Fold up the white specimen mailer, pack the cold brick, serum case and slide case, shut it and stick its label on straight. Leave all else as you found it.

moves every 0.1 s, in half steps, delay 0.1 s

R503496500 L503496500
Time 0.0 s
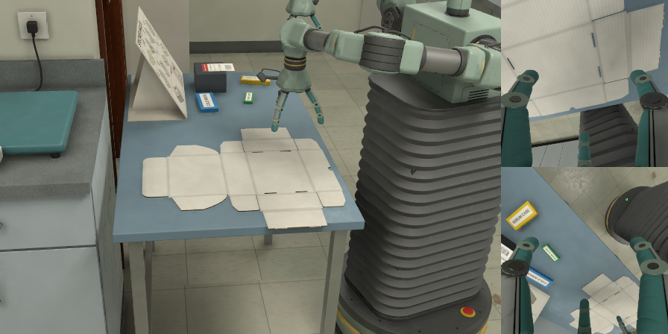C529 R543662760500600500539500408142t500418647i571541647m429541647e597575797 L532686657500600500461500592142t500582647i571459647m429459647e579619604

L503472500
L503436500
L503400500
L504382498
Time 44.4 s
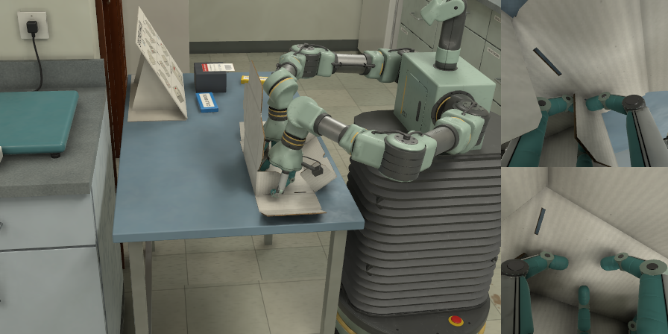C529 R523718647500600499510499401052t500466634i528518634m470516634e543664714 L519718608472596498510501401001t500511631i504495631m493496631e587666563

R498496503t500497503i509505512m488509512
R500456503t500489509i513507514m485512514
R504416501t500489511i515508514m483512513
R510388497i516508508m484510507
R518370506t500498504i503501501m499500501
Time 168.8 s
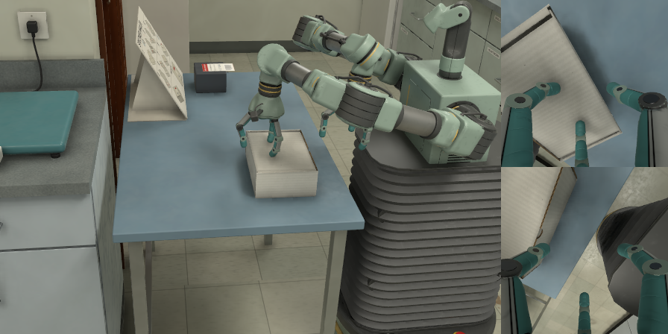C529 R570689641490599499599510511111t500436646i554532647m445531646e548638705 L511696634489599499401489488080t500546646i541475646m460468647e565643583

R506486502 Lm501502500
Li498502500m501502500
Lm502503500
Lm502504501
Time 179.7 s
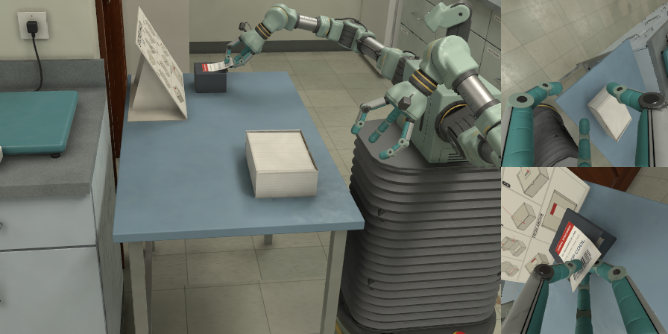C529 R485695796430571491570570509000t500488645i506502646m494501646e594669805 L570657566442581492420441491075t500546646i540477647m461477646e641649526

R469414494502500484500t500505498i491496495m510496495
R466404494502500484500t500506497i490495494m511496494
R471396492504500485500t500507497i488495493m512495493
R482410494503500490500t500508496i487494492m513494492
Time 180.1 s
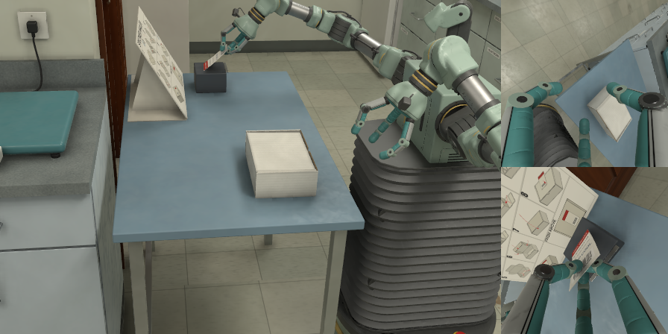C529 R480683796436576491576565510000t500489645i506502645m495501646e586664800 L570657566442581492420441491075t500546646i540477647m461477646e641649526

R492440497
R498470499
hold
hold
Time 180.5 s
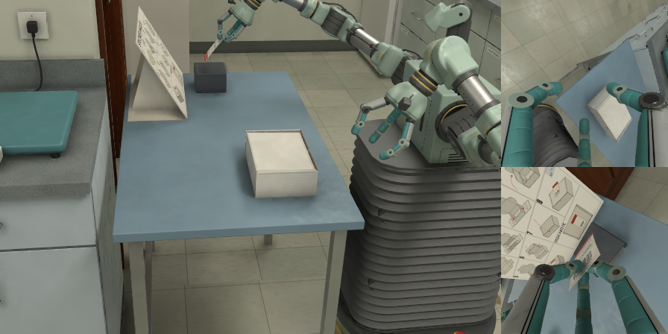C529 R479673795439579492578562510000t500489645i506502645m495501646e579656794 L570657566442581492420441491075t500546646i540477647m461477646e641649526

hold
R516490457
R528482411e515494509
R541476375e521494512
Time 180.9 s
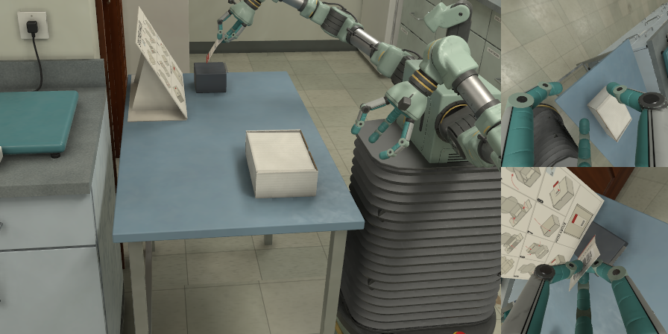C529 R480673790439579492578562510000t500489645i506502645m495501646e580656795 L570657566442581492420441491075t500546646i540477647m461477646e641649526

R544474365e512488504
R544476362499500502500
R544476362
R544476362
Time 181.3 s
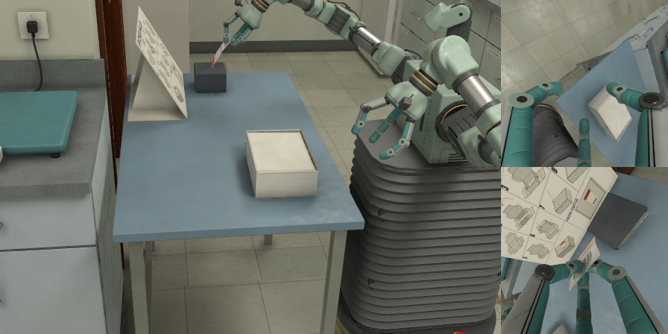C529 R485669770438578493577562510000t500489645i506502645m495501646e582654795 L570657566442581492420441491075t500546646i540477647m461477646e641649526

R544476362
R542474363
R542474363499500502500
R544474365
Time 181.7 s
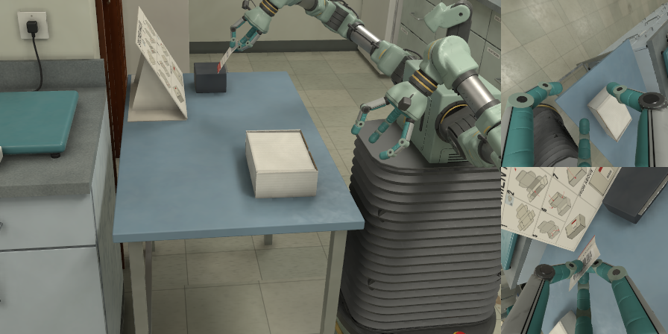C529 R493665745437578492577563510000t500489645i506502645m495501646e577650791 L570657566442581492420441491075t500546646i540477647m461477646e641649526

R544476365
R544476365e458452440
R542476363e459448433
R542474363499500502500
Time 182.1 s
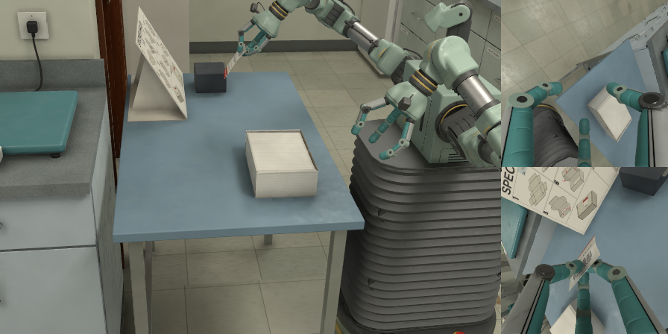C529 R499662723437577492577563510000t500489645i506502645m495501646e571642782 L570657566442581492420441491075t500546646i540477647m461477646e641649526

R542476363
R544480365
R544486365
R544498365
